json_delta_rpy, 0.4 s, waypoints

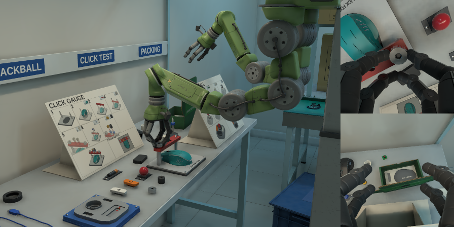R 602 -352 365, 67 -6 -74, -9 -100 0, 74, tips 18 -45 146, 18 45 147, -18 45 147, -18 -45 147. L 502 208 99, -1 0 -100, 54 84 0, 20, tips 20 19 145, 18 -17 146, -18 -3 146, -18 6 145. Base. Camera -142 1380 562, 43 -86 -25, -89 -45 1

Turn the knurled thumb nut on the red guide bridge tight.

{"right": {"position": {"x": 0.3, "y": -0.2, "z": -0.3}, "rotation": {"roll": -0.1, "pitch": 0.0, "yaw": 0.0}, "thumb": {"thumb_x": 0.0, "thumb_y": 0.1, "thumb_z": 0.0}, "index": {"index_x": 0.0, "index_y": -0.2, "index_z": 0.0}, "middle": {"middle_x": 0.0, "middle_y": -0.8, "middle_z": 0.3}, "ring": {"ring_x": 0.0, "ring_y": 0.0, "ring_z": -0.1}}, "left": {"position": {"x": 0.4, "y": -1.6, "z": 0.5}, "rotation": {"roll": -0.1, "pitch": -0.1, "yaw": -5.9}, "grip": 0.04, "thumb": {"thumb_x": -1.4, "thumb_y": -25.3, "thumb_z": -12.3}, "index": {"index_x": 2.0, "index_y": 36.9, "index_z": -21.0}, "middle": {"middle_x": 0.0, "middle_y": 33.9, "middle_z": -24.9}, "ring": {"ring_x": 0.0, "ring_y": -33.6, "ring_z": -23.7}}, "base": {"forward": 0.0, "left": -0.1, "turn_left": 0.0}}
